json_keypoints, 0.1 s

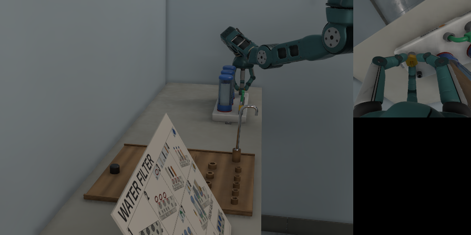R 504 -394 60, 0 0 -100, 68 73 0, 23, tips 0 -21 152, 16 10 152, -17 10 152. Base. Camera -17 1489 554, 38 -87 -31, -91 -41 1
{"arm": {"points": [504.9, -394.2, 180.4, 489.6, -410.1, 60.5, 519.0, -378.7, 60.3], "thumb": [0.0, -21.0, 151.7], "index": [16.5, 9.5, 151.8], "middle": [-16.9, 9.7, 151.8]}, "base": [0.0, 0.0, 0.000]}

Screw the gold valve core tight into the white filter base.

{"arm": {"points": [504.3, -394.6, 181.1, 489.2, -411.3, 61.2, 518.3, -378.0, 61.1], "thumb": [0.0, -22.0, 151.7], "index": [17.5, 10.0, 151.9], "middle": [-17.9, 10.3, 151.8]}, "base": [-0.1, 0.0, 0.000]}
